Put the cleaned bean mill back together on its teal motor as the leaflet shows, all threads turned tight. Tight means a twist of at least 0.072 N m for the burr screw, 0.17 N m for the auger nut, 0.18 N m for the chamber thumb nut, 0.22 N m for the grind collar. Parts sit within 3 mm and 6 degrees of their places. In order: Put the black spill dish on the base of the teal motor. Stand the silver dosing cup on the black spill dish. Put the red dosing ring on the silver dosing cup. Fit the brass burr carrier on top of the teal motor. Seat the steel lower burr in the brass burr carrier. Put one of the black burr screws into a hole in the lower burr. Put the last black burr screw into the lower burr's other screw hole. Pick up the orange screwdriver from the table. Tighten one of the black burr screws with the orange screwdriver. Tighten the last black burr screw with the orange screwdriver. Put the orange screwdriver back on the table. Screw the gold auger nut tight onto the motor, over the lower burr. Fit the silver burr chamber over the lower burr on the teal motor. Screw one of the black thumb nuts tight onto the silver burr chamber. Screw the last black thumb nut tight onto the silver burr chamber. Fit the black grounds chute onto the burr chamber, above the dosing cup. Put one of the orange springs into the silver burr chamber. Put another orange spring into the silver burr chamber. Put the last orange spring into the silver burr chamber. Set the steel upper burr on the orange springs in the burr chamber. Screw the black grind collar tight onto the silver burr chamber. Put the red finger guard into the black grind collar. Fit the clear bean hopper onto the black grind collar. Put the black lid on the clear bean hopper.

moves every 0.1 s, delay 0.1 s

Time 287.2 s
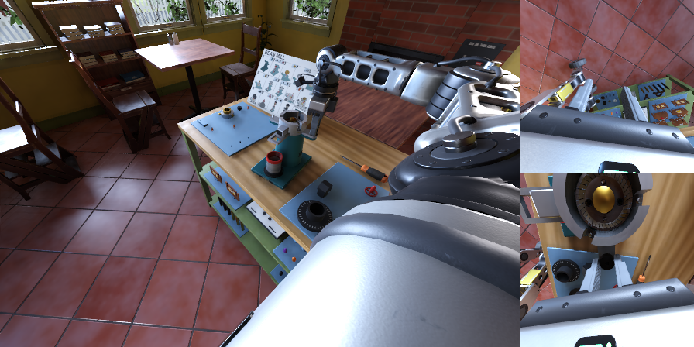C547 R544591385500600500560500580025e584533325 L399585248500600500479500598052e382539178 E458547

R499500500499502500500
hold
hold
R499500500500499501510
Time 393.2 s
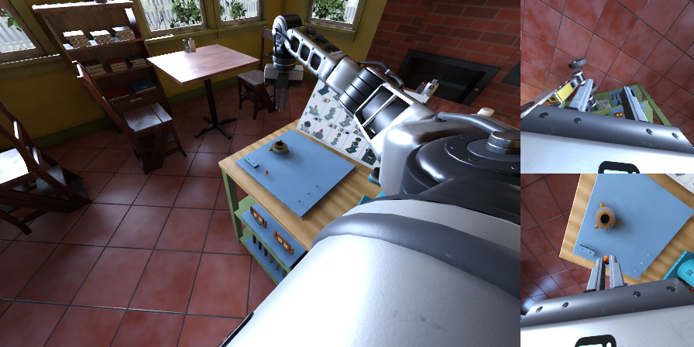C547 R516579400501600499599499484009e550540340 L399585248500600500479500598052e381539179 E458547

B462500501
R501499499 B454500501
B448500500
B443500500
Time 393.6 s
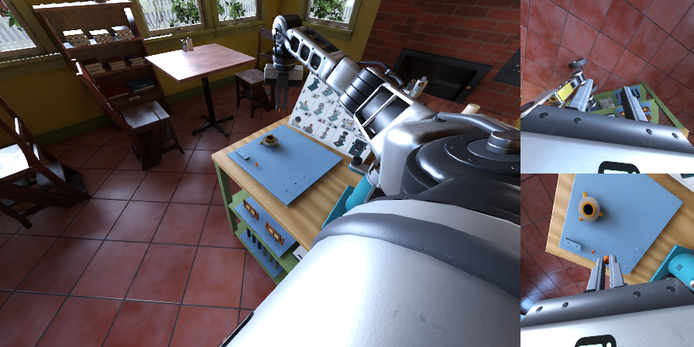C547 R516578400500600500599500484009e551540339 L399585248500600500479500598052e382539178 E458547

B438500501
B434500501
B432500501
B432500501
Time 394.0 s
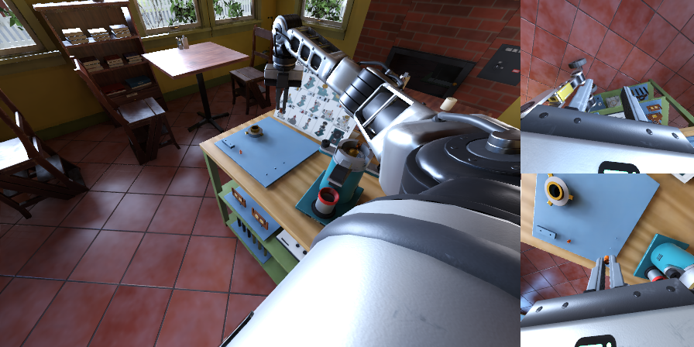C547 R516578400500600500599500484009e551540339 L399585248500600500479500598052e382539179 E458547

B433500501
B435500500
B439500500
B444500501
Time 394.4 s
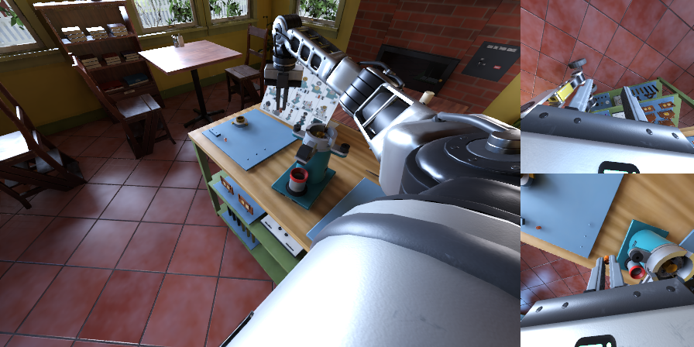C547 R515578400500600500599500484009e549540342 L399585248500600500479500598052e380539181 E458547

B450500501
B457500500
B466500500
B475500500
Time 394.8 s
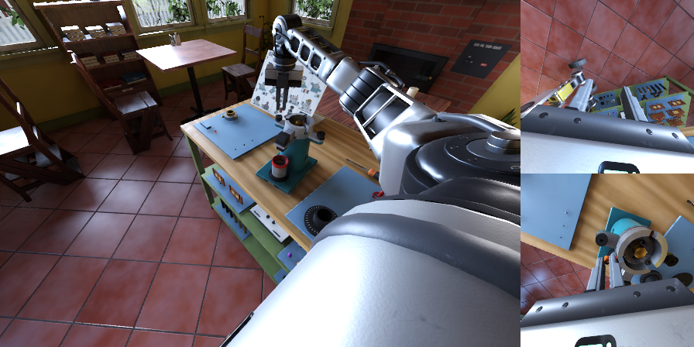C547 R515578400500600500599500484009e551540340 L399585248500600500479500598052e382539179 E458547

R499501501500500500500 B484500500
B493500500
hold
hold
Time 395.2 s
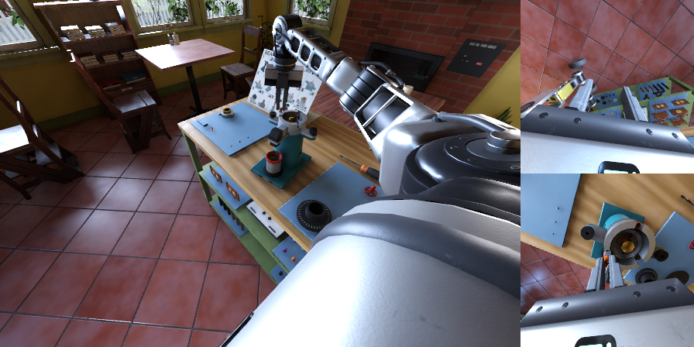C547 R515578400500600500599500484009e551540339 L399585248500600500479500598052e382539179 E458547

hold
hold
R502504500
R503507500
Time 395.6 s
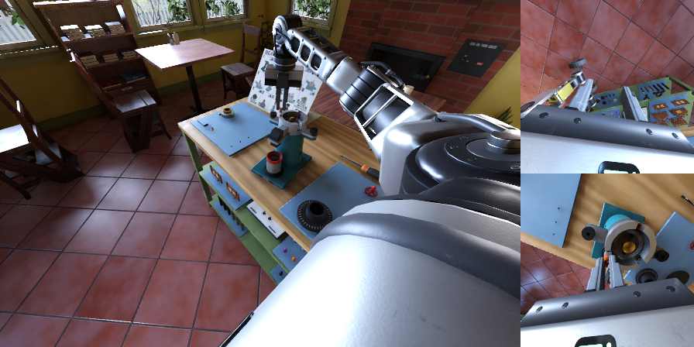C547 R516579400500600500599500484009e551540339 L399585248500600500479500598052e382539179 E458547

R502505499
hold
R500500500
hold
hold
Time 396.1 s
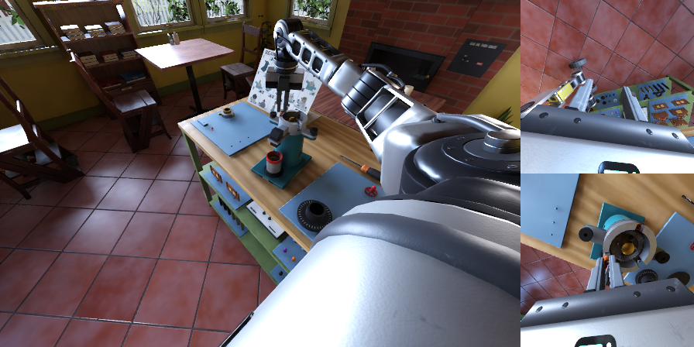C547 R516580400500600500599500484009e552540339 L399585248500600500479500598052e382539179 E458547

R500501500
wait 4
R500500501
hold
hold
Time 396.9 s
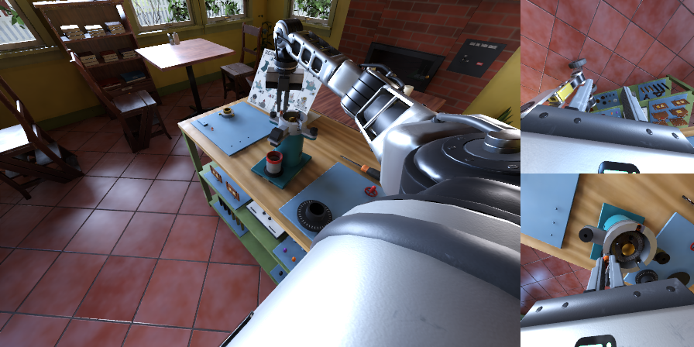C547 R516581400500600500599500484009e552540339 L399585248500600500479500598052e382539179 E458547

hold
R499504500
R499508500
R500510500
R500509500
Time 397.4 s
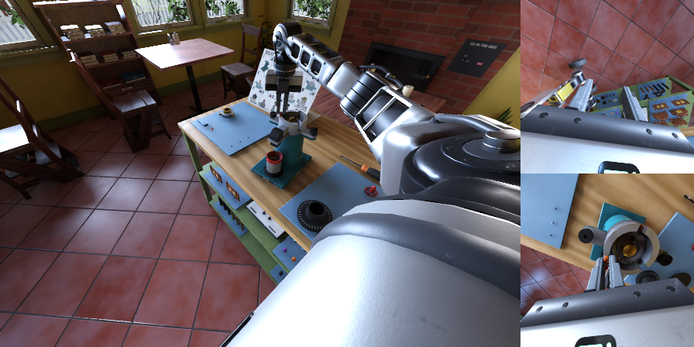C547 R516583400500600500599500484009e552542339 L399585248500600500479500598052e382539178 E458547

R500505500
hold
hold
R500500500500500500510
R500500500500500500506
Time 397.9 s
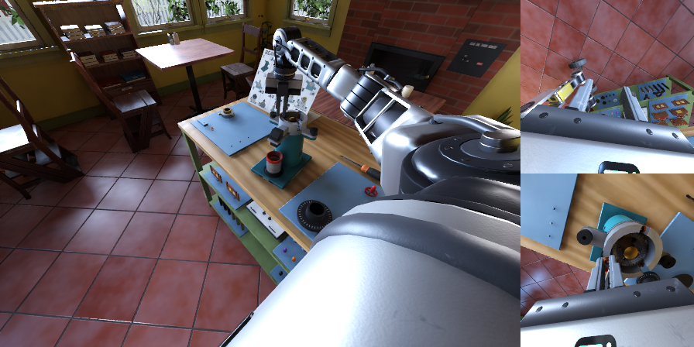C547 R516585400500600500599500484020e552542339 L399585248500600500479500598052e382539179 E458547

hold
hold
hold
hold
R500493500
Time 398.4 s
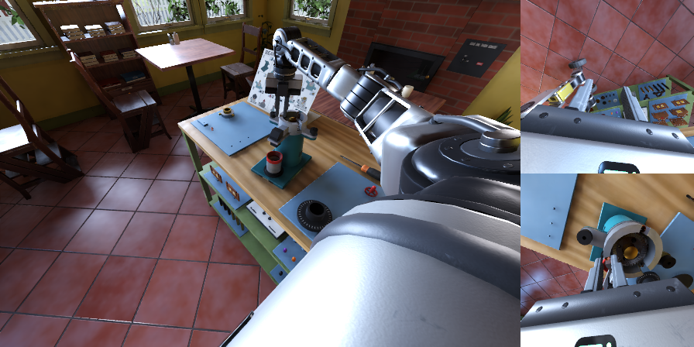C547 R516585400500600500599500484015e552542339 L399585248500600500479500598052e382539179 E458547

R499486499
R491483492500504500500
R481484485500508500508
R470493477500512500500
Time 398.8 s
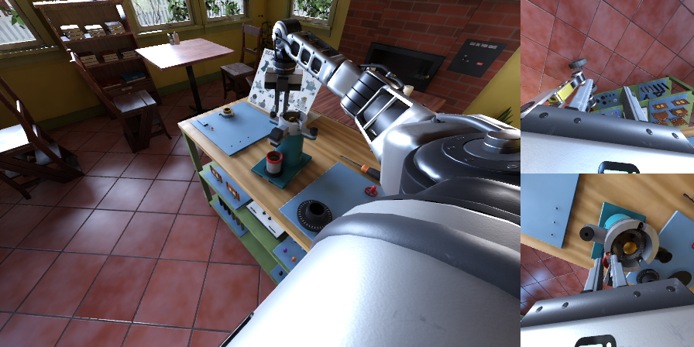C547 R512578397500600500598500479023e552541339 L399585248500600500479500598052e382539179 E458547

R463502472500514500500
R467507474500513500500
R475506480500510500500e496503500
R487504489499506500500
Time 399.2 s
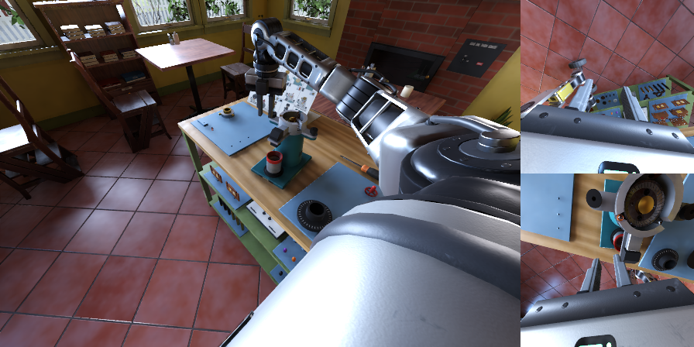C547 R499580387500600501593500462023e550544339 L399585248500600500479500598052e382539179 E458547

hold
hold
hold
B501500500
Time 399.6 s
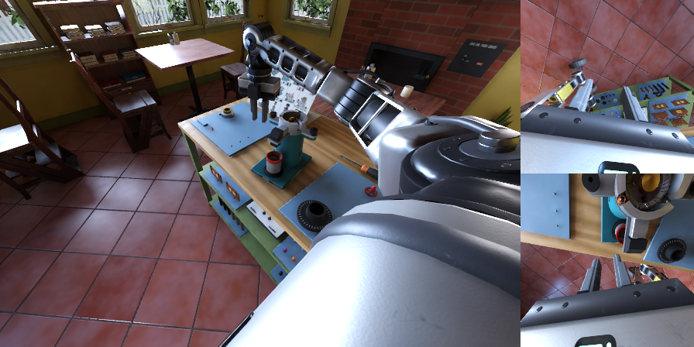C547 R497580385500600500591499459023e549544339 L399585248500600500479500598052e382539178 E458547

B506500500
B515500500
B526500500
B536500500
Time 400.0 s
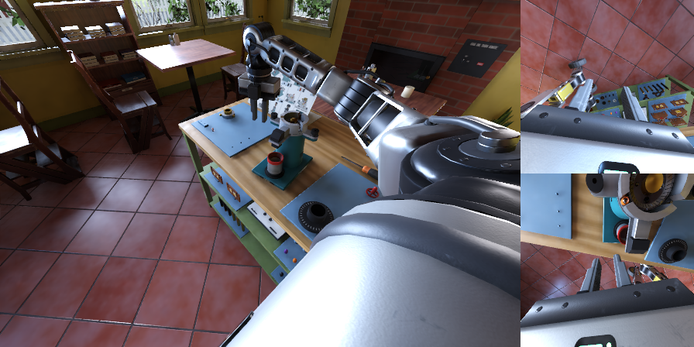C547 R497580385500600500591500459023e549544339 L399585248500600500479500598052e382539179 E458547

B545500500
B553500500
B559500500
B563500500
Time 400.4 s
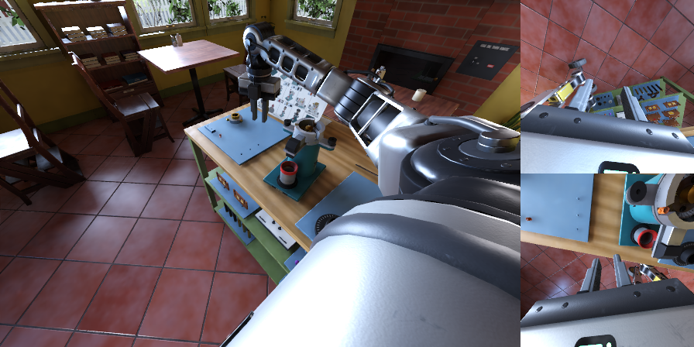C547 R497580385500600500591500459023e549544339 L399585248500600500479500598052e382539179 E458547

B565500500
B566500500
B566500500
B563500500
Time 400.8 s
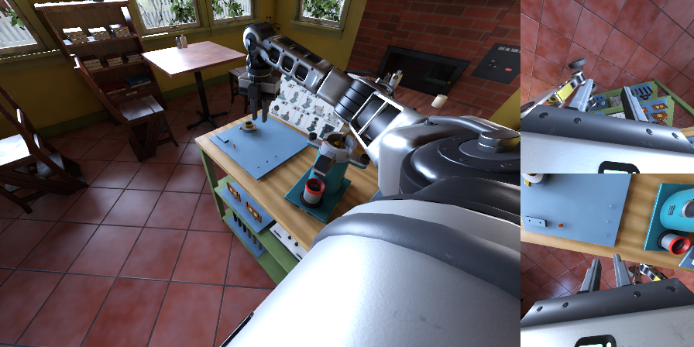C547 R497580385500600500591500459023e547544342 L399585248500600500479500598052e380539181 E458547

B558500499
B552500499
B545500500
B536500500
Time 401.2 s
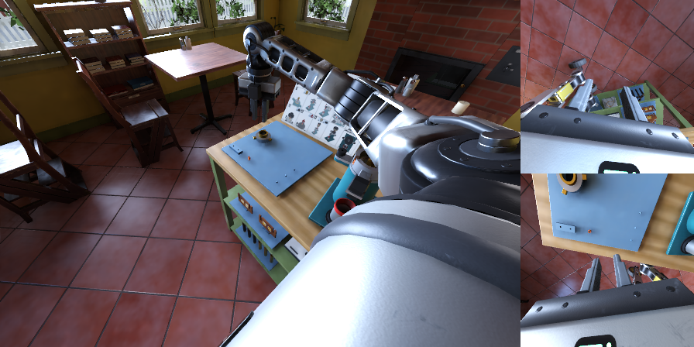C547 R497581385500600499591499459023e549544339 L399585248500600500479500598052e382539178 E458547

B526500500
B516500500
hold
hold
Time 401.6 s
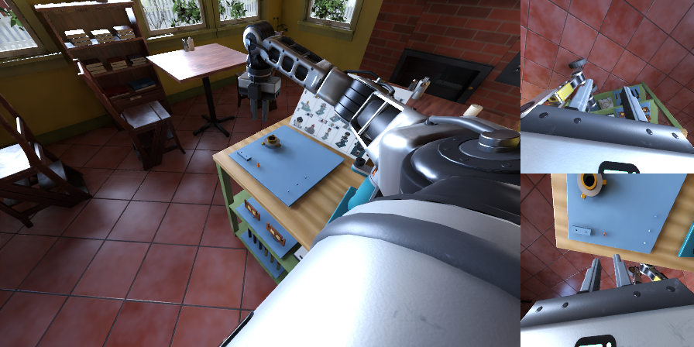C547 R497581385500600499591499459023e549544338 L399585248500600500479500598052e382539178 E458547

hold
hold
hold
R499516500
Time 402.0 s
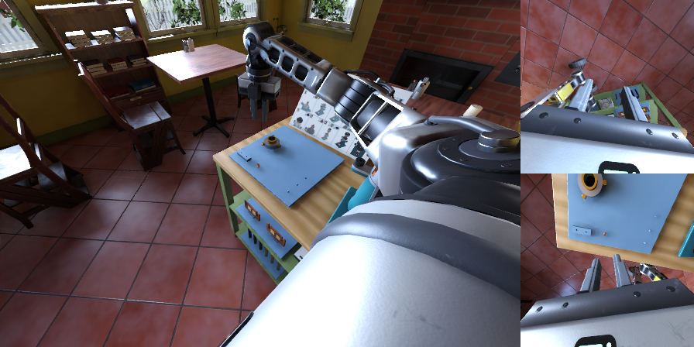C547 R497580385500600500591500459023e549544339 L399585248500600500479500598052e382539178 E458547

R499534501
R499548502
R498555502
R498559501
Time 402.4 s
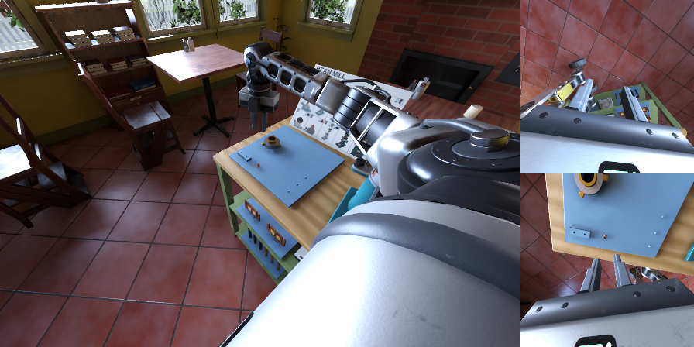C547 R497596386500600499591499459023e549550337 L399585248500600500479500598052e382539178 E458547

R498557501
R498548501
R499536501
R500519500
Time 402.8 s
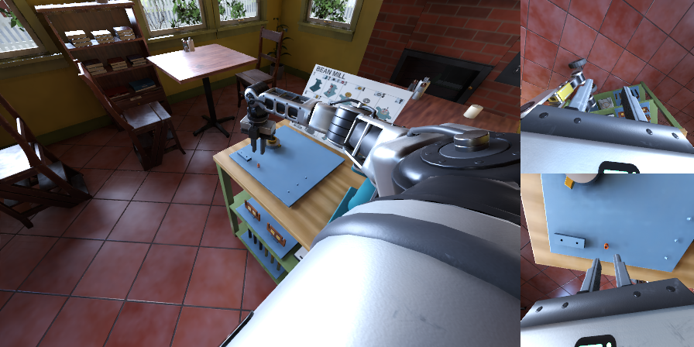C547 R496621386500600499591499459023e545557335 L399585248500600500479500598052e382539178 E458547

R500506500
hold
hold
hold
hold
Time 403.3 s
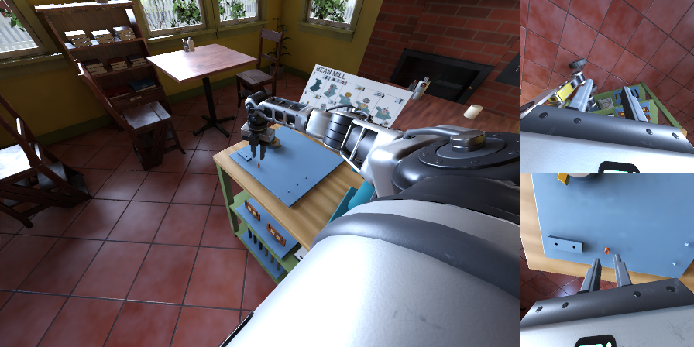C547 R496622386500600500591500459023e545558335 L399585248500600500479500598052e382539179 E458547

hold
R501499499
hold
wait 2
R499512500
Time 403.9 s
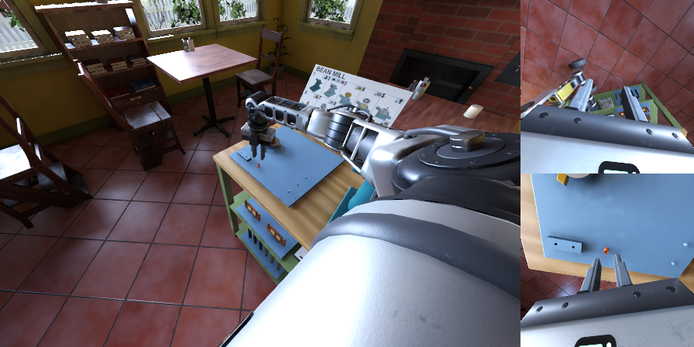C547 R496622386500600500591500459023e546558335 L399585248500600500479500598052e382539178 E458547

R499524500
R500526501
R500520501
R500511500
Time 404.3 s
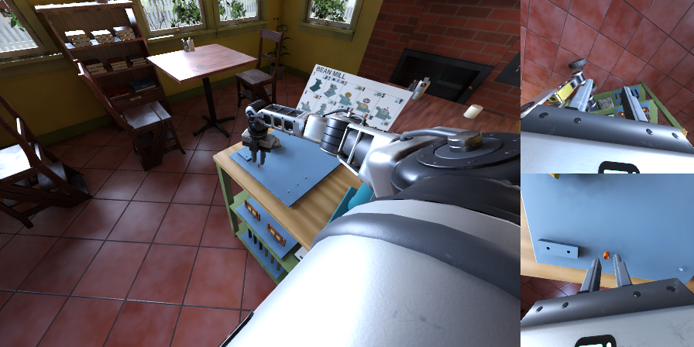C547 R496632386500600499591499459023e542561333 L399585248500600500479500598052e382539178 E458547

R500504500501500500477
hold
R500500500500500500500
hold
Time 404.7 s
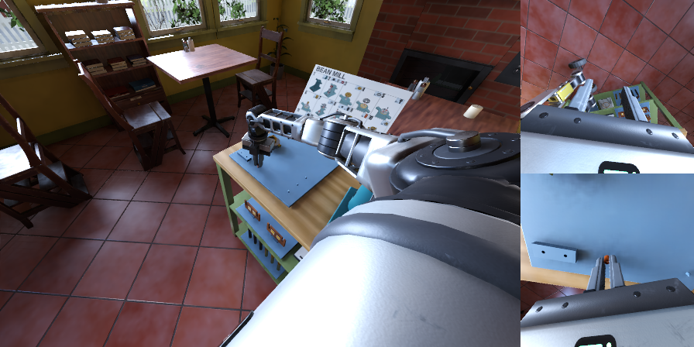C547 R496633386500600500591500459009e542561333 L399585248500600500479500598052e382539179 E458547

hold
hold
R500493500
R501484501500501500500
R506472504500505500500
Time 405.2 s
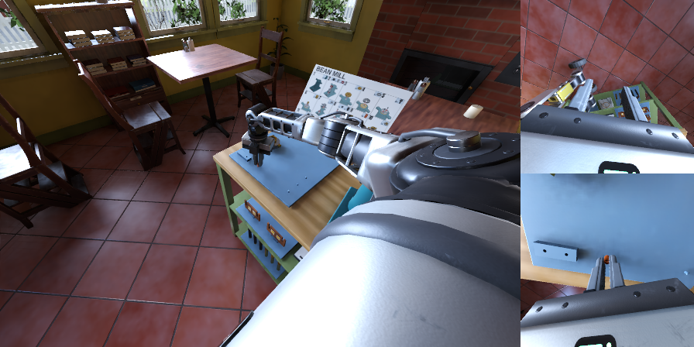C547 R496630386500600500591500459009e543560334 L399585248500600500479500598052e382539178 E458547

R511461507500511500500
R518453511500518500500
R524450514499523500500e516483503
R527448515499525500500e513483504
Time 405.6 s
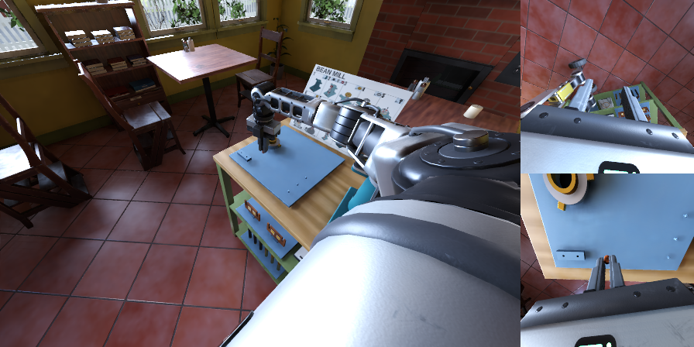C547 R505607392500600500575500434009e550553336 L399585248500600500479500598052e382539179 E458547

R527448515500525500500
R526448516500525500500
R525450515500525500500
R522459513500521500500
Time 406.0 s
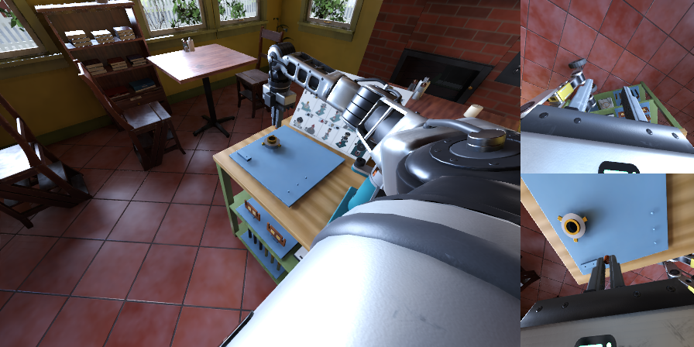C547 R515587397500600500549500413009e554544338 L399585248500600500479500598052e382539179 E458547

R517469510500515499500
R509483505500508499500
R502495501500503500500
hold
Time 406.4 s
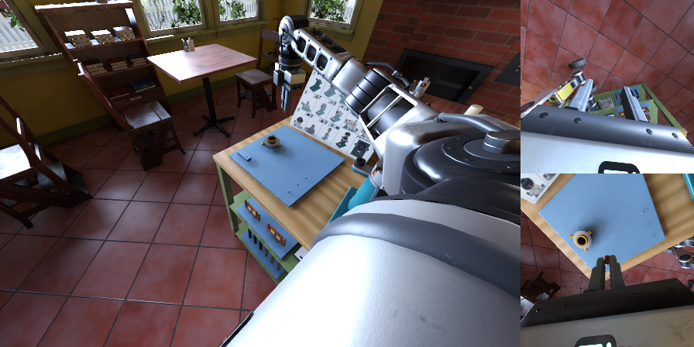C547 R520579400500600500535500406009e554540339 L399585248500600500479500598052e382539179 E458547

hold
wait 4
B497500500
B491500500
R500500500 B481500500
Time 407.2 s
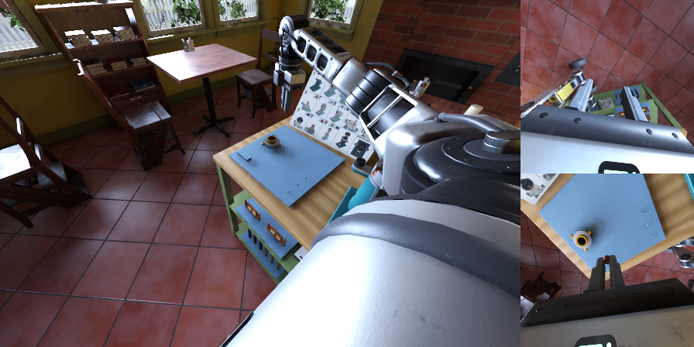C547 R520579400500600500535500406009e555540338 L399585248500600500479500598052e383539178 E458547

B471500500
B463500500
B455500501
B448500501
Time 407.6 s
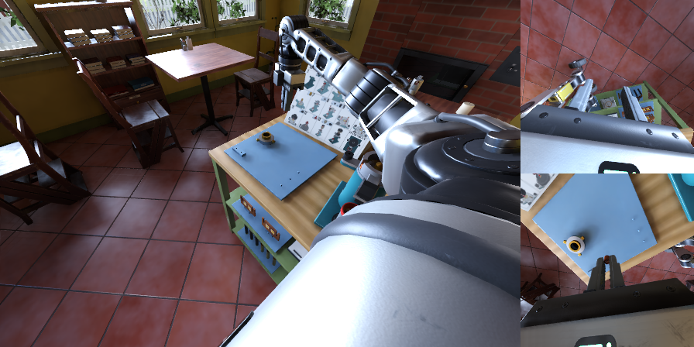C547 R520579400500600500535500406009e555540337 L399585248500600500479500598052e384539176 E458547

B442500501
B437500500
B434500500
B433500501
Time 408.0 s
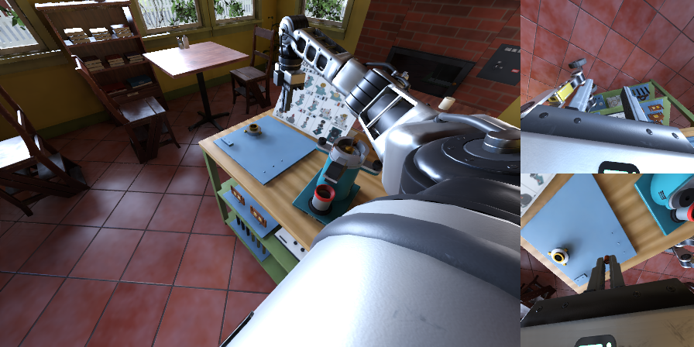C547 R520579400500600500535500406009e556540336 L399585248500600500479500598052e385539176 E458547

B432500501
R500500500 B433500501
B435500500
B439500500
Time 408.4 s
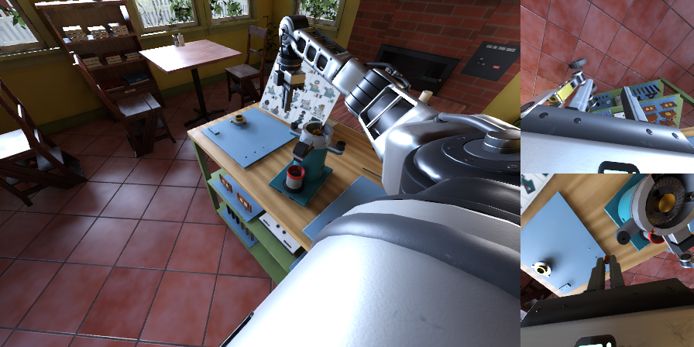C547 R520579400500600500535500406009e556540336 L399585248500600500479500598052e384539176 E458547

B445500500
B451500501
B458500501
B466500500
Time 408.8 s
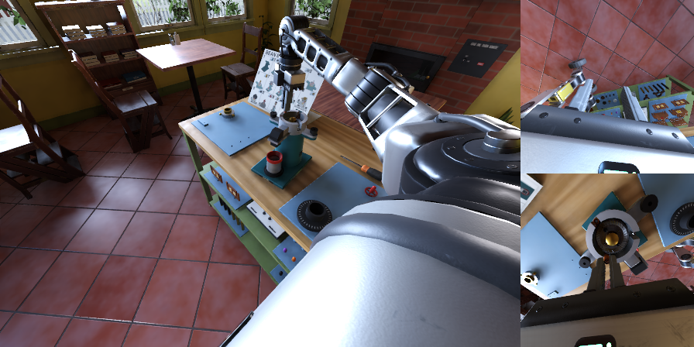C547 R520579400500600500535500406009e555540337 L399585248500600500479500598052e383539177 E458547

B475500500
B485500500
B494500500
hold
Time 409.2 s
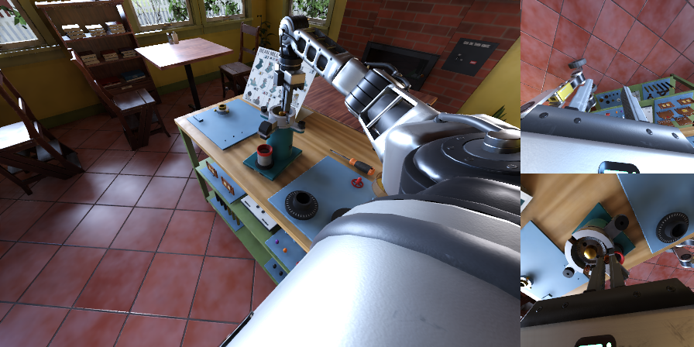C547 R519579400500600500535500406009e554540339 L399585248500600500479500598052e382539179 E458547

hold
hold
hold
R504503497
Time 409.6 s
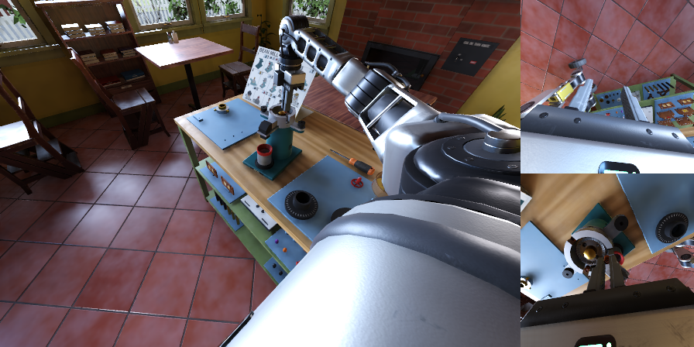C547 R520579400500600500535500406009e554540339 L399585248500600500479500598052e382539179 E458547

R508506494
R506505496
hold
R500500500
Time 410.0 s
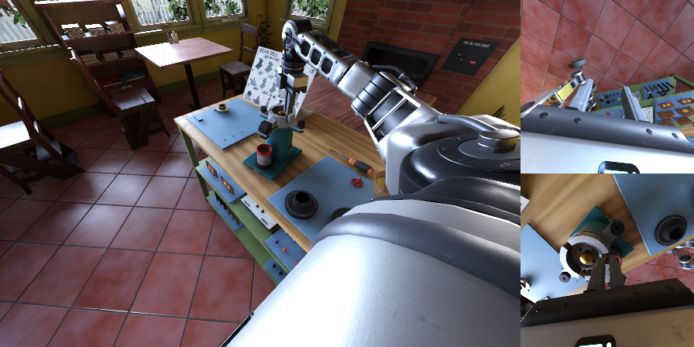C547 R522581399500600500535500406009e557541338 L399585248500600500479500598052e382539179 E458547

hold
hold
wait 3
R500500501
hold
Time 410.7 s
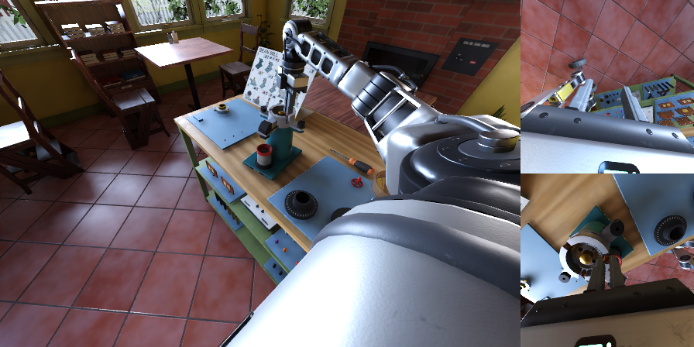C547 R522581399500600500535500406009e557541338 L399585248500600500479500598052e382539179 E458547

hold
hold
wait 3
R499504499
R499508499
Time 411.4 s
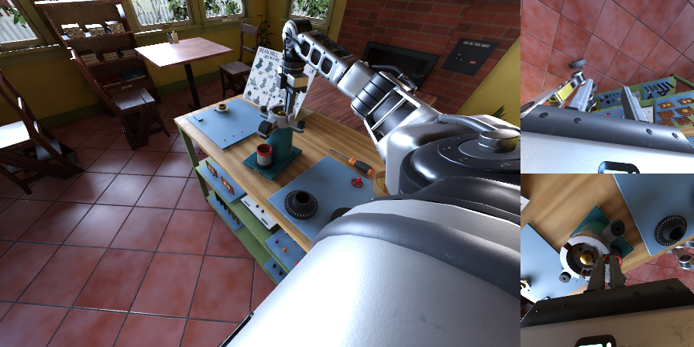C547 R522582399500600500535500406009e557541338 L399585248500600500479500598052e382539179 E458547

R500509500
R501508500
R500505500
hold
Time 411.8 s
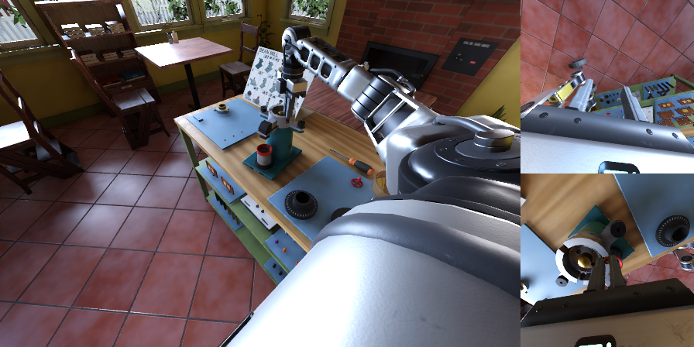C547 R522584399500600500535500406009e557542337 L399585248500600500479500598052e382539178 E458547

hold
R500500500
R500500500500500500510
R500500500500500500506
hold
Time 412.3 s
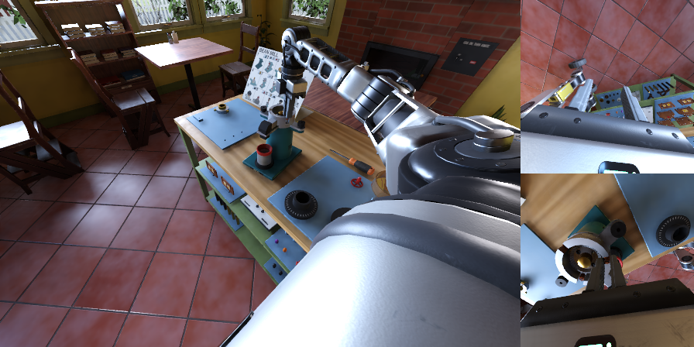C547 R522585399500600500535500406019e557542337 L399585248500600500479500598052e382539179 E458547

hold
hold
hold
R500493500
R503486499
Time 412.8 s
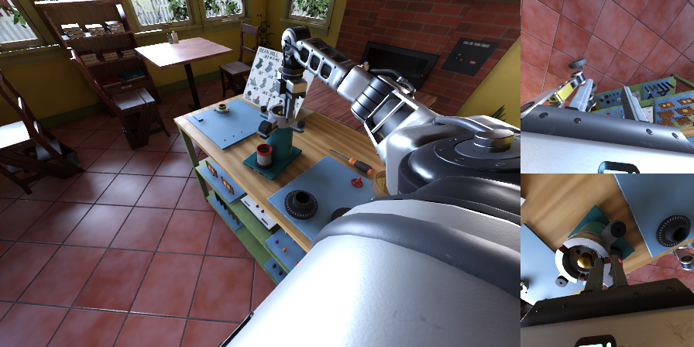C547 R522583399500600500535500406015e557542337 L399585248500600500479500598052e382539178 E458547

R516484492
R531487485500499500540
R539494482500499500540
R535500483500499500532
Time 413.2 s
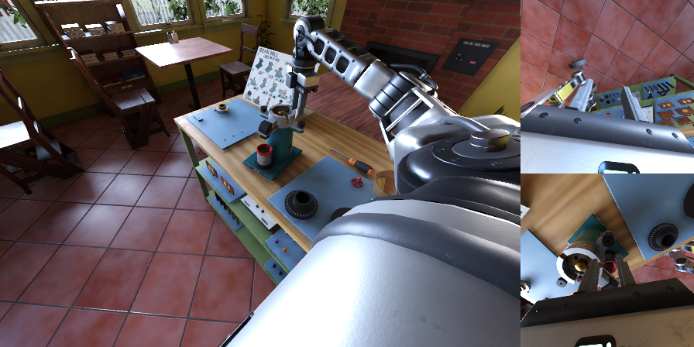C547 R533578393500600500536500407056e569539333 L399585248500600500479500598052e382539179 E458547

R521501489
R507500496
hold
hold
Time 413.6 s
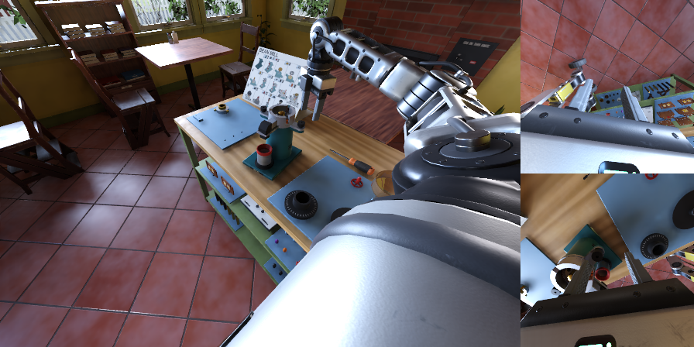C547 R538579390500600500537500407062e576537330 L399585248500600500479500598052e382539178 E458547

hold
hold
B502500500
B507500500
B515500500
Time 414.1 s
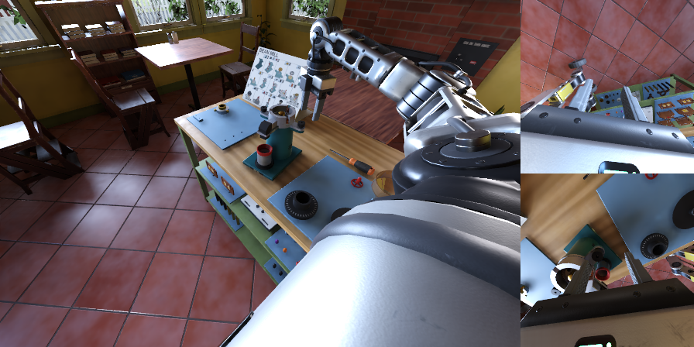C547 R538578391500600500537500407062e576538330 L399585248500600500479500598052e382539178 E458547

B522500499
B529500499
B536500499
B543500499
